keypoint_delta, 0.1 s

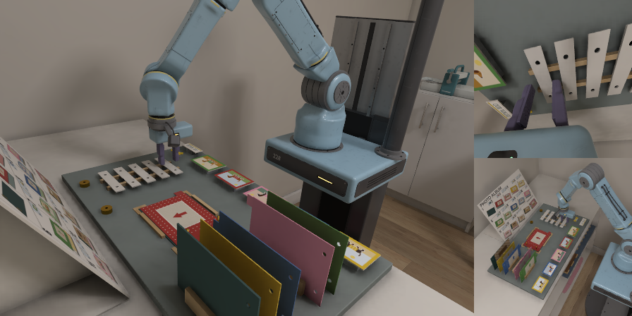R -166 363 767, 1 100 0, -76 1 -65, 30. Base. Camera 410, 3 41 91, 100 -6 0

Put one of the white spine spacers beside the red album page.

R501509501501500499501500499
